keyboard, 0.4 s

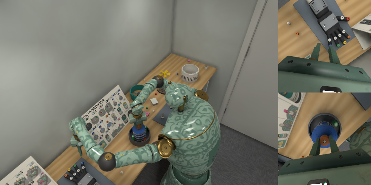R -68 1111 817, 0 100 1, 98 0 21, 29. L -401 1086 607, 2 94 -34, -100 -1 -8, 28. Base. Camera 1251, -4 69 72, 100 6 0

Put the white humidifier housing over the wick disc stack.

R> d1 r3 s1 z13
